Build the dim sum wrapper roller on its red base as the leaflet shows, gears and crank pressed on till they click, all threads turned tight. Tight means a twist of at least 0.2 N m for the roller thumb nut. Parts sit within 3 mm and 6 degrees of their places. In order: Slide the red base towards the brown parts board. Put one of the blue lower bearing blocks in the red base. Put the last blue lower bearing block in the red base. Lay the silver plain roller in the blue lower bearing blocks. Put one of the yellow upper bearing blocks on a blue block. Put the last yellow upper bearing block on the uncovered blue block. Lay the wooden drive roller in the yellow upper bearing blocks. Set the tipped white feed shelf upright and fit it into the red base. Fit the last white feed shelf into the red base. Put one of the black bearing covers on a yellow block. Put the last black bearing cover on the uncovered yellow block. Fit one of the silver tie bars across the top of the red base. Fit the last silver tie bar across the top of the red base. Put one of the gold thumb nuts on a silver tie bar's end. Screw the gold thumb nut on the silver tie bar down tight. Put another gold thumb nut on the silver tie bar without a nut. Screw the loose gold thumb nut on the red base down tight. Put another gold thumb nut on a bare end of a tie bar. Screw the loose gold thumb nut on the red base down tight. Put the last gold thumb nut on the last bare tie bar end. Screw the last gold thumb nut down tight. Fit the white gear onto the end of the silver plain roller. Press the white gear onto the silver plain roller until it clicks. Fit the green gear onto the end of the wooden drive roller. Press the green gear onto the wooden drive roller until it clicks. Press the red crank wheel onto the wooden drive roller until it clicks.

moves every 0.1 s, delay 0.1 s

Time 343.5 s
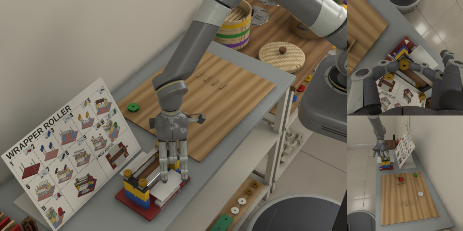C546 R496819517501600497507497400019t500475658i530597675m500518660r470597675e553679557

Rm500493497
hold
Rr500501500
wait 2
R500500500500499500500t500502499m500497498
R500500500500498500500t500499500m500499500r500499500
R500499500500500500500t500498500m500501500
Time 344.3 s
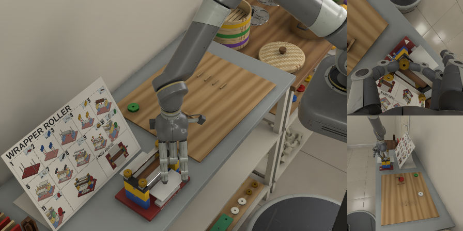C546 R496819517501600497508497400019t500475658i530597675m500518660r470598675e553679557

R500499501500502501500t500497500m500503500
R502497502498501506500
R504495502497498511500t500498500
R504495502498484509500t500501500
R502498500501468505500
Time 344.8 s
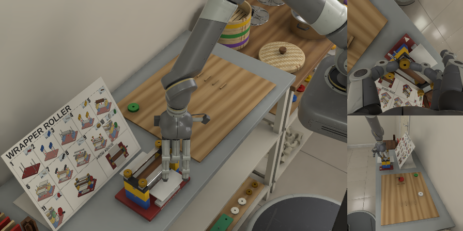C546 R497817517490599494517496402026t500472658i530597675m500521661r470597675e557674559

R499500500504462503500i500505497m500502500r500505498
R500500500504461502500i500516491r500515492
R501500500504461502500t500501500i500517490r500516491
R500500501504464502500t500501500i500516489r500516490
R500500501502478501500i500512491r500513490
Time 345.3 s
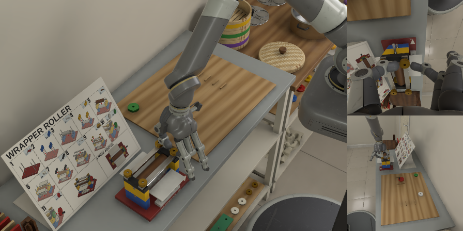C546 R497817518490599494578504438026t500474658i530613666m500523661r470612667e556677565

R500500500t500501500i500510492m500500499r500511492
Ri500507494r500508494
R500500500500500501500r500505496
Ri500502498
Rr500501499
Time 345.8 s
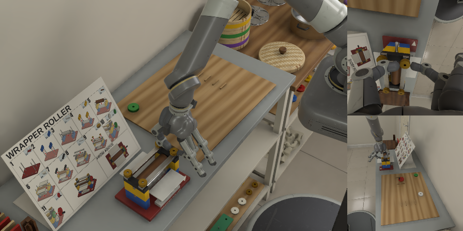C546 R497817518490599493582505444025t500475658i530623658m500523660r470624658e556677566

Rt500504500i500501499m500496500
R500500500500501499500t500505500m500495500
R500500500500502499500
R500500500500503500500t500501500m500501500
R500500500499506500500t500501499i500499502m500495498r500500499
R500500500497524499500t500504497i500495505m500490495r500497503
